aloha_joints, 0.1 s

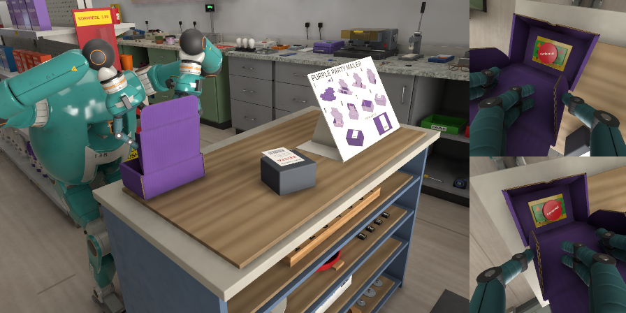R joints 126 66 -62 89 106 -93 -14, 573 -128 184, 13 28 -95, 32 90 30, 40, tips 0 -29 146, 12 28 147, -12 28 147. L joints 130 45 -62 72 103 -94 -23, 592 1 184, 6 -31 -95, -11 94 -31, 41, tips 0 30 146, 12 -28 146, -12 -28 146. Torso joints 314. Base. Camera 1350 -628 513, -62 68 -41, 75 66 -5
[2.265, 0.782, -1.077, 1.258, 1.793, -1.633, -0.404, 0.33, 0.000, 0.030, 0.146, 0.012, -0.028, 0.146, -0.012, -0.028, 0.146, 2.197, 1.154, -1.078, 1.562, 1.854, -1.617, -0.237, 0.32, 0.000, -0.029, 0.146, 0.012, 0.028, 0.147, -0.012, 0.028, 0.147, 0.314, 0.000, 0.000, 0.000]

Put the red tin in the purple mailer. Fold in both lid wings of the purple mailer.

[2.263, 0.788, -1.073, 1.266, 1.797, -1.633, -0.406, 0.29, 0.000, 0.025, 0.145, 0.012, -0.028, 0.146, -0.012, -0.029, 0.147, 2.198, 1.159, -1.073, 1.565, 1.861, -1.620, -0.236, 0.28, 0.000, -0.025, 0.145, 0.012, 0.028, 0.147, -0.012, 0.028, 0.147, 0.314, 0.000, 0.000, 0.000]
